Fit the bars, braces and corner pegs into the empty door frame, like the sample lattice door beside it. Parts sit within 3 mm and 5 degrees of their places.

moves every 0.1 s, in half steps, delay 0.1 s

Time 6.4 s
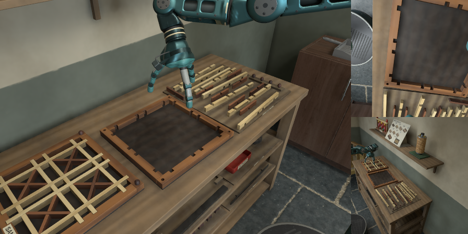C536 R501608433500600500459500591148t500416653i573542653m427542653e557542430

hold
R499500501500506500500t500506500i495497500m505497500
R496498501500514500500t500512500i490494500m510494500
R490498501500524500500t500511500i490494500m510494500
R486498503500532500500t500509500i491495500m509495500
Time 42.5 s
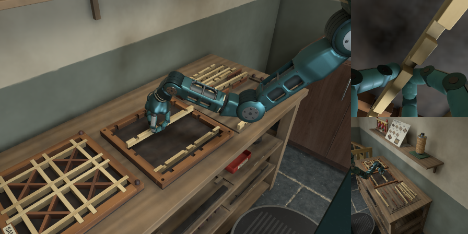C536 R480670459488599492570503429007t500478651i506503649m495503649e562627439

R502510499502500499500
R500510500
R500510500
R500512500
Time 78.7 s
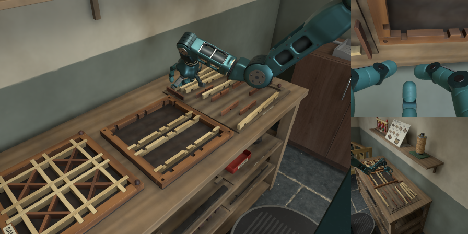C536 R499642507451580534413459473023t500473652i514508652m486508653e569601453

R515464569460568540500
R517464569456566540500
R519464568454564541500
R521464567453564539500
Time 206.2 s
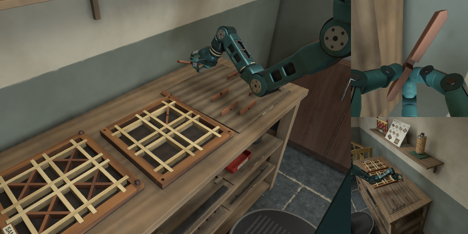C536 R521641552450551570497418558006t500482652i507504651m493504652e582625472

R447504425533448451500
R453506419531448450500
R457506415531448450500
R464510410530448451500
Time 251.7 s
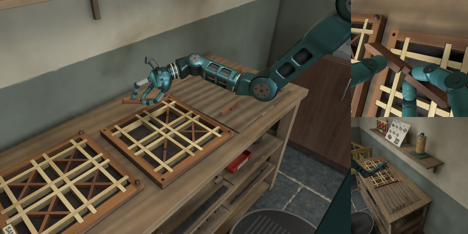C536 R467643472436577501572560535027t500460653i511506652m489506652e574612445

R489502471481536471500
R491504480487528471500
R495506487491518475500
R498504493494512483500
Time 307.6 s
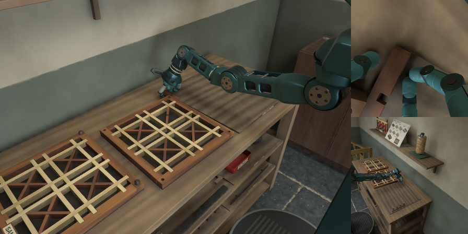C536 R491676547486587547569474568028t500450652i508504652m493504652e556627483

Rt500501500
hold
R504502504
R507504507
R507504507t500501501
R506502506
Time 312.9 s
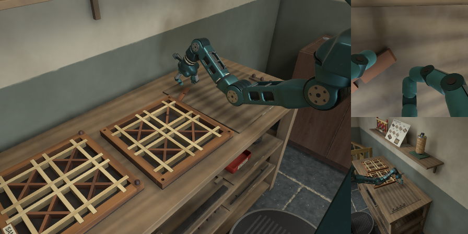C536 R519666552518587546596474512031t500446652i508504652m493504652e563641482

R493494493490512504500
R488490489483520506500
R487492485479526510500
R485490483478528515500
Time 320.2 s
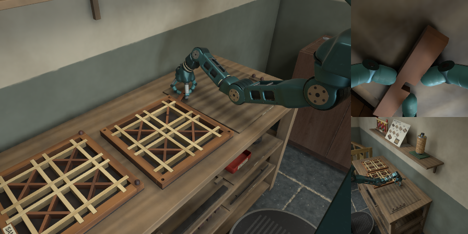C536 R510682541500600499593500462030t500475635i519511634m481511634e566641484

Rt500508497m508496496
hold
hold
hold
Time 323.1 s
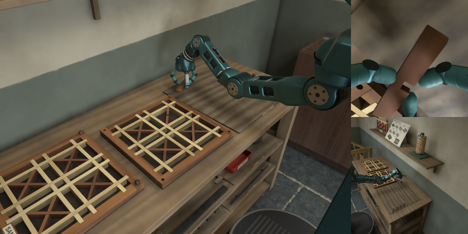C536 R510668541500600499593500463027t500474636i517510634m483510634e564635486

R500484500e500488500
R500476500e501478499
R500468500e501470499
R501464499e501466499
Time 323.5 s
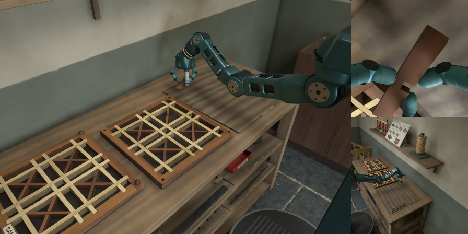C536 R510664541500600499593500462027t500474636i517510634m483510634e564633486

R500456500e500460500
R500454500e500458500
R500456500e500460500
R500460500e500462500
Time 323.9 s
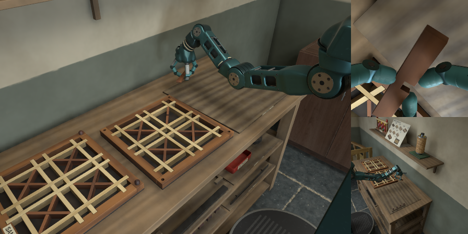C536 R510655541500600499593500462027t500474636i517510634m483510634e564625486

R500464500e501464499
R500462500e501462499
R500460500e501462499
R500464500e501464499
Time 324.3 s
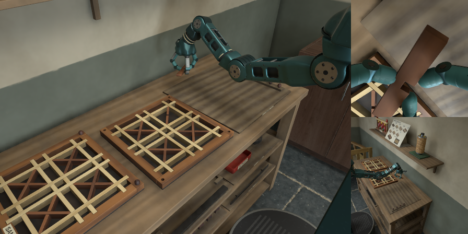C536 R510647541500600499593500462027t500474636i517510634m483510634e564617486

R500462500e501464499
R500464500e501464499
R500462500e501464499
R500464500e501464499
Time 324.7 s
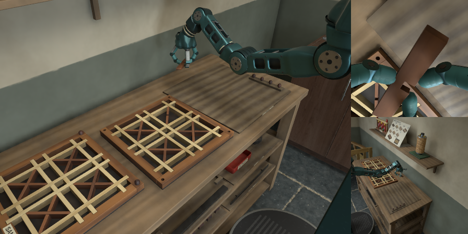C536 R510640541500600499593500462027t500474636i517510634m483510634e564609486

R500460500e500462500
R500462500e501464499
R500462500e501464499
R500466500e501466499
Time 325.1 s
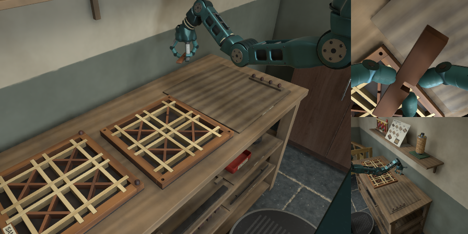C536 R510632541500600499593500462027t500474636i517510634m483510634e564601486

R500466500e501466499
R500464500e501466499
R500464500e501466499
R500466500e501466499
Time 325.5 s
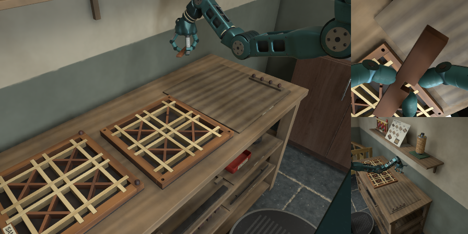C536 R510624541500600499593500462027t500474636i517510634m483510634e564594486

R500464500e501464499
R500462500e501464499
R500464500e501466499
R500468500e500468497
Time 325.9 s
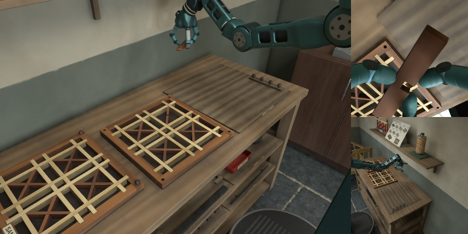C536 R510617541500600499593500462027t500474636i517510634m483510634e564586486

R500466500e500466497
R500464500e501464499
R500462500e501464499
R500464500e501464499
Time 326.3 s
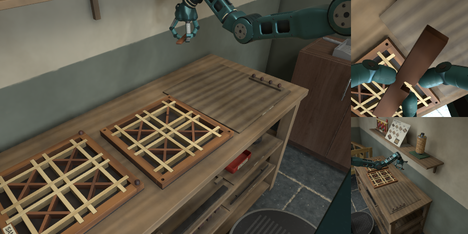C536 R510610541500600499593500462027t500474636i517510634m483510634e564579486

R500462500e501462499
R500460500e500462497
R500462500e500464497
R500464500e500466497
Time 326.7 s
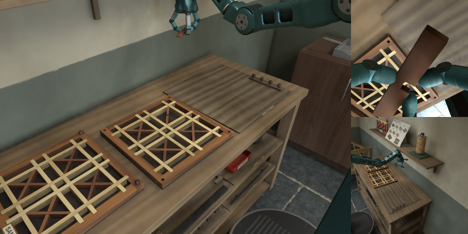C536 R511602541500600499593499462027t500474636i517510634m483510634e564571486

R496452504e500460500
R490434510e499452501
R500500500500500500500
hold
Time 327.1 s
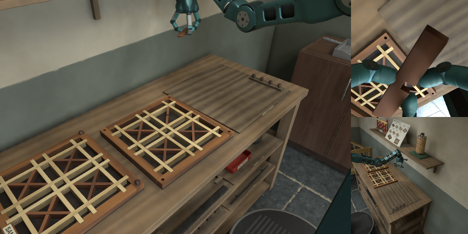C536 R512602539502600497593497463027t500474636i517510634m483510634e564568486

hold
hold
hold
R497502503510496507500
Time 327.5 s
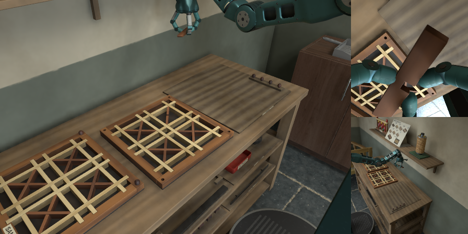C536 R512602539502600497593497463027t500474636i517510634m483510634e564568486

R494502503519492515500
R493506504530486523500
R492508506537480527500
R486514509540470525500
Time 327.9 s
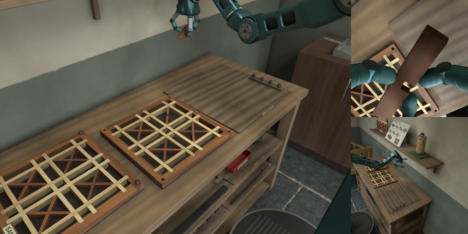C536 R510603541489599513595514471027t500474636i517510634m483510634e567577483

R476520516539460517500
R469526521536454509500
R468530522534454502500
R468530522535454498500
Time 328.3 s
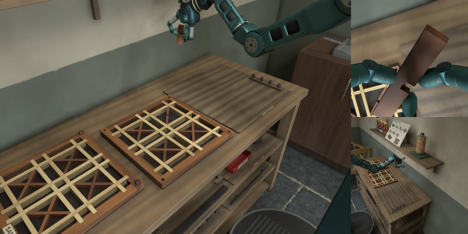C536 R505608545472590532596528504027t500474636i517510634m483510634e572587478

R469532518535452495500
R471530516535452492500
R472530515534452491500
R473534511532452487500
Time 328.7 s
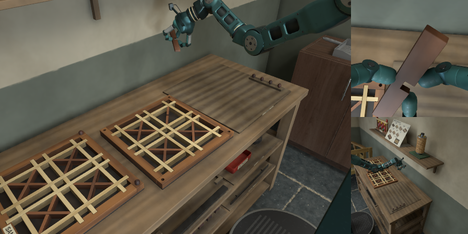C536 R498614549463582543589518542027t500474636i517510634m483510634e572586479

R476536508532452484500
R477534503534454482500
R480534498532454481500
R486534492532454478500
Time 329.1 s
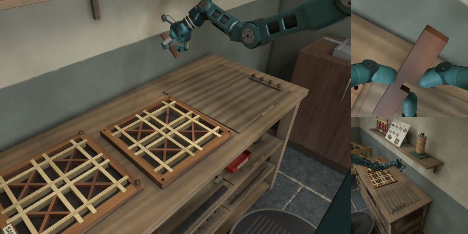C536 R493622550457576548570495571027t500474636i517510634m483510634e569581481

R490534490532454478500
R494536486531454477500
R498538479529456475500
R502538472528456474500
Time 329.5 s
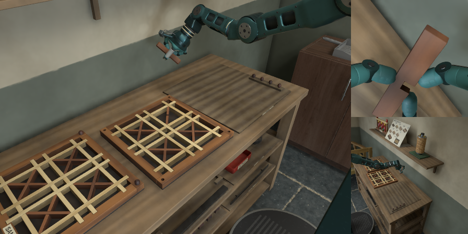C536 R491629548453573550541468585027t500474636i517510634m483510634e566577482

R508538469526456473500
R512536464528456471500
R517538459526456470500
R523538453525456471500
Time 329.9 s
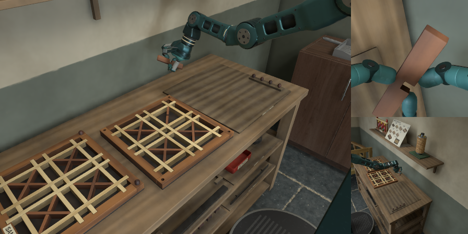C536 R492637541451572549504446584027t500474636i517510634m483510634e564580478

R527538448523456470500
R534540444522456468500
R537540441521456470500
R541540437519456468500
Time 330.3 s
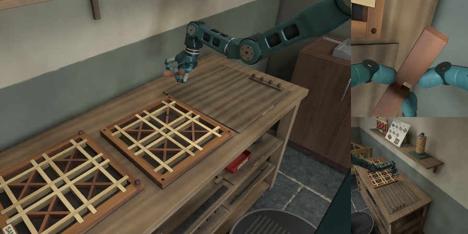C536 R499646530452575545465436569027t500474636i517510634m483510634e566590470

R545540432518454467500
R549540431516454466500
R554540429515454467500
R556540427512454467500
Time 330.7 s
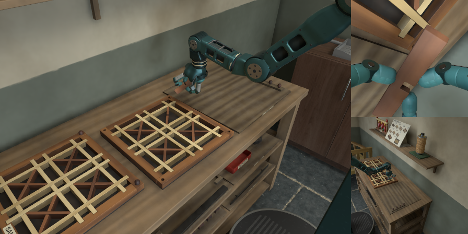C536 R509654515456580540432441543027t500474636i517510634m483510634e571601459

R559540426509454467500
R559540426508452466500
R559540426505452466500
R559540429501454465500
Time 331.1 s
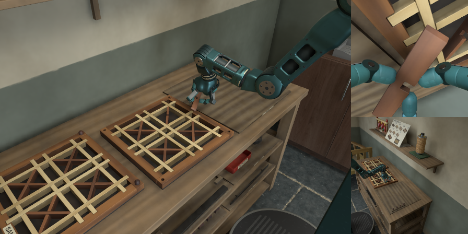C536 R521663500464588531410458512027t500474636i517510634m483510634e579610447

R559538432493456463500
R548532447489462465500
R528520471490478476500
R508508491
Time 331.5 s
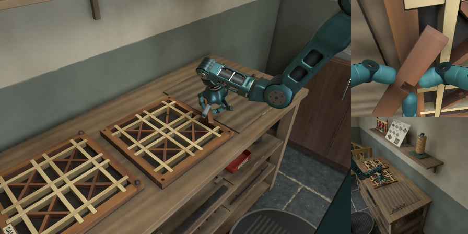C536 R533670487479596518403481485027t500474636i517510634m483510634e584614440

hold
R499500501500500500500
hold
R500500500
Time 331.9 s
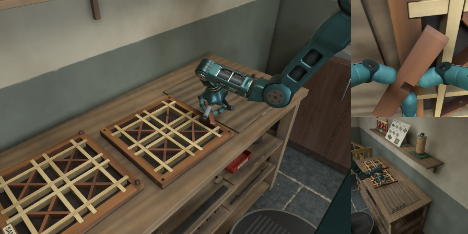C536 R533671487481597517403483484027t500474636i517510634m483510634e584614440

hold
Re500490500
Re500478500
R500502500e500468500
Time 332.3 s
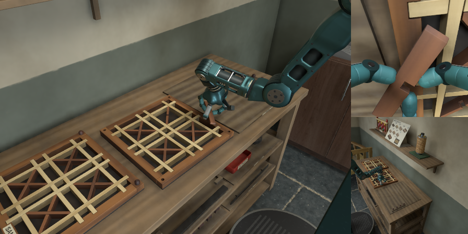C536 R533671487481597517403483484027t500474636i517510634m483510634e584613440

Re499464501
Re497460503
Re497458503
R500498500e496460502
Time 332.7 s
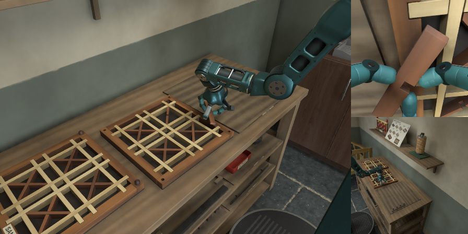C536 R533671486481597517403483484027t500474636i517510634m483510634e583606440

Re496466502
Re496474502
R500498500
hold
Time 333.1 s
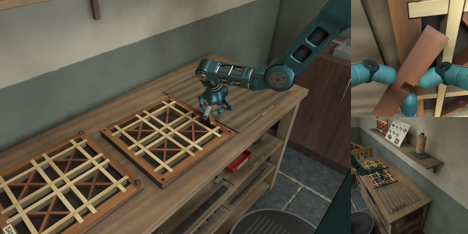C536 R533671486481597517403483484027t500474636i517510634m483510634e582598441

hold
hold
hold
R507502493494496492500
R511506486488492480500
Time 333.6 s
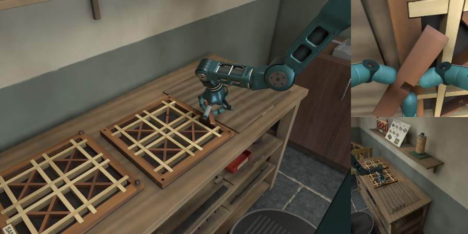C536 R533671487481597517403483484027t500474636i517510634m483510634e582598441

R512508484487490476500
R511510486487488476500
R512510484485488475500
R512508484487490476500
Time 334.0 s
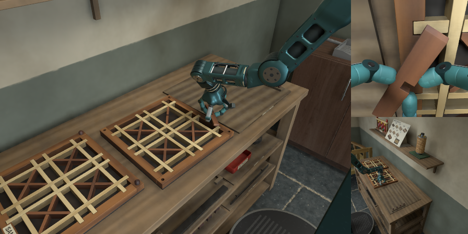C536 R536673483494600507402496478027t500474636i517510634m483510634e577595443

R508504491493494485500
hold
hold
hold
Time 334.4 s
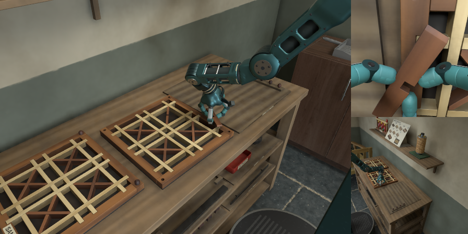C536 R538674481506600501404506474027t500474636i517510634m483510634e571591446

hold
hold
R501500499
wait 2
R500498500
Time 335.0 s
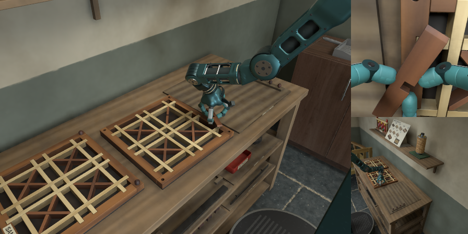C536 R538674481506600501404506474027t500474636i517510634m483510634e571592446

hold
R500500500
R500508500
R500514500
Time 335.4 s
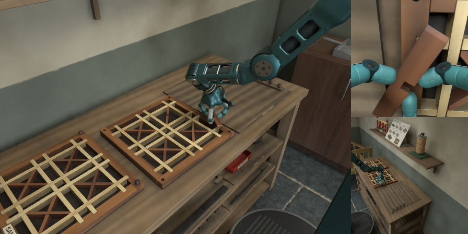C536 R538674481506600501404506474027t500474636i517510634m483510634e571592446

R500514500
R500510500
R500506500e493490504
R500504500
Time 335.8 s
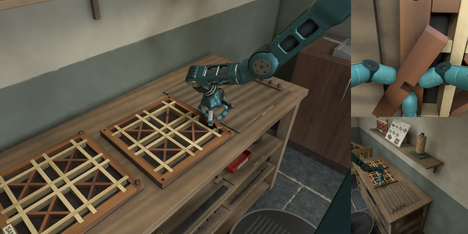C536 R538676481506600501404506474027t500474636i517510634m483510634e570590447

hold
hold
hold
Rt500507497i496497498m504498498
Rt500502498i501501500m499501500
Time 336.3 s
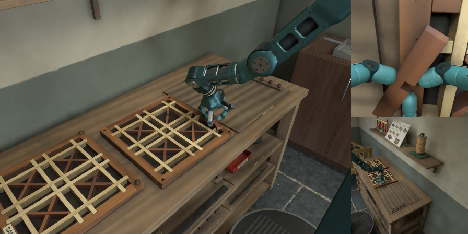C536 R538677481505600501404506474027t500474636i517510634m483510634e569589447

Rt500496501i508504502m492504502
Rt500495502i510506503m490506503
Rt500495502i510506503m490506503
Rt500497499m492504502
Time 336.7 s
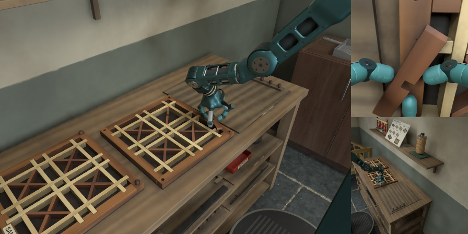C536 R538677481505600501404506474039t500470638i524514636m477513635e569589447

Ri503502501m494503502
Rt500500499i500500499m495503502
Ri499499500
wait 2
R499494501m496502503
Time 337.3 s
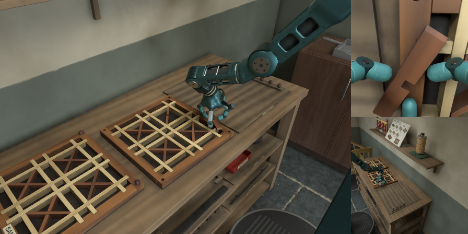C536 R538677481505600502404506474046t500468637i527516637m473516635e569589447

R499480501
R501462501m499501502
R501450501m503499499
R501464499
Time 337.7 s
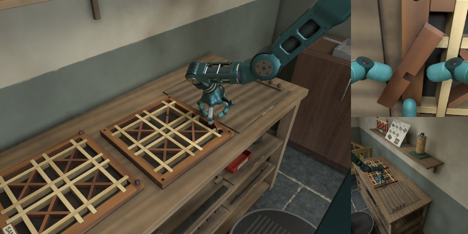C536 R538671481505600501404506474049t500469637i527516637m470518638e572591446

Rm503498498
hold
R499500501
hold
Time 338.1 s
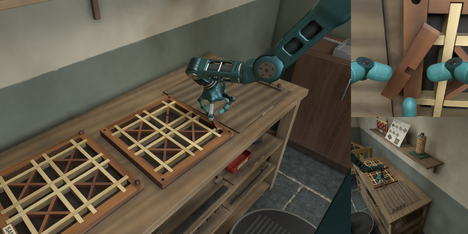C536 R538668481506600501404506474046t500469637i527516637m473516636e573592445

Rt500494506i505503506m495503506
Rt500480513i519511514m481511515
Rt500463516i531518516m469518516
Rt500459510i536521510m464521510
